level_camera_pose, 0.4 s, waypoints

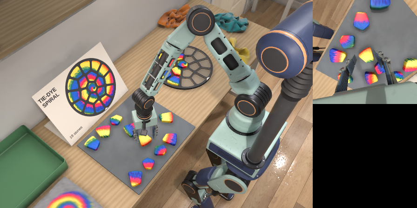R -45 1162 681, 1 100 -1, -96 1 -27, 67. Base. Camera 1224, 0 80 60, 100 0 0
R489791420501600499404501473067 B500500500

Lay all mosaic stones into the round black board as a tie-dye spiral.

R489792419500600499404500471067
